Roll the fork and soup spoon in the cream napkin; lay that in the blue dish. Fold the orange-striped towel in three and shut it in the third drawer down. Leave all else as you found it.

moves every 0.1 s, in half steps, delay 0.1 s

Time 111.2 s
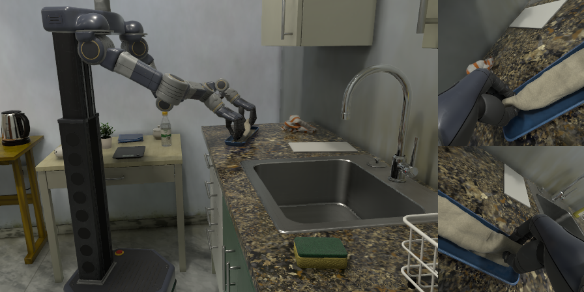C516 R518599630511599497594488467000t516538623i521554625m504553625r487548621l473550609e459539567 L536599684512599496406512533000t516461624i523449626m504453625r487453622l473451609e432569707

R494502501500500502500
hold
hold
hold
hold
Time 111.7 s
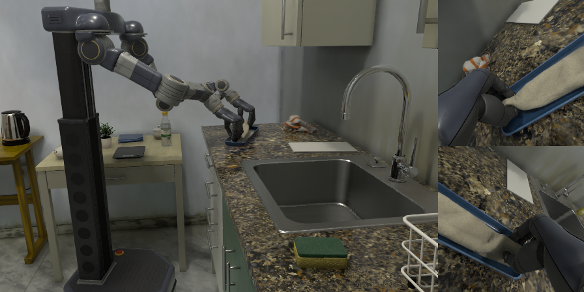C516 R518599630510599497594489467000t516538623i521553625m504553625r487548621l473550609e459539568 L535599684510599496406510533000t516461624i523449626m504453625r487453622l473451609e432569708

hold
R497496496 L498496498
hold
R498498498
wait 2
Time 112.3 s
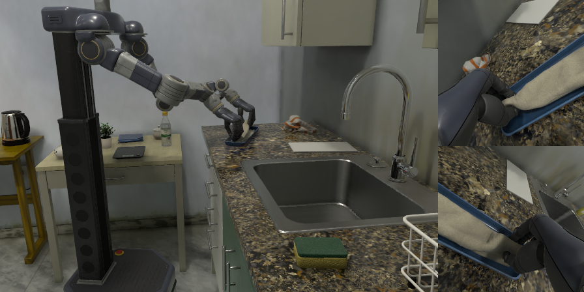C516 R518599630510599497594489467000t516538623i521553625m504553625r487548621l473550609e459539567 L535599684510599496406510533000t516461624i523449626m504453625r487453622l473451609e432569708

R506504497504500512500 L504502497504500512500
R511506494507500521500t500504499 L509506494507500519500m501504498
R507504495505500515500t499500500i499501500m500503500r500505501l499505500 L509504494507500515500t500492497i498505498m500498500r500495501l498495501
Rt499492501i500510501m500510501r500514501l498515501 Lt499505500i499492500m500486501r499486501l498484501
